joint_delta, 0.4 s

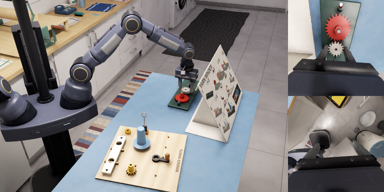R joints 14 3 -4 79 -19 91 -19, 374 -424 1169, 0 0 -100, 0 -100 0, 110. L joints 66 30 -5 72 -5 59 -117, 232 697 906, 0 0 -100, -75 -66 0, 51. Torso joints 520. Base. Camera 1341 -19 1768, -76 32 -57, 41 91 -4

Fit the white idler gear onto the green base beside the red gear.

L503512500503500484499490 B500500500
